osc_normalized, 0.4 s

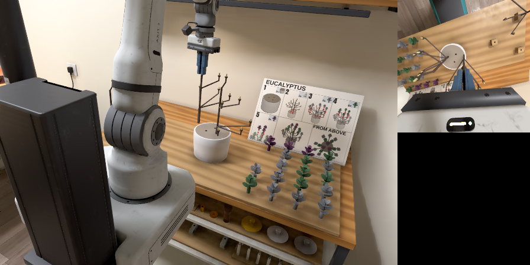R 506 47 1203, -2 1 -100, 21 98 0, 6. Base. Camera -368 -353 1466, 80 36 -48, 44 -90 5

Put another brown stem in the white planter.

[0.126, -0.322, -0.045, -0.005, -0.002, 0.278, 1.00, 0.000, 0.000, 0.000]
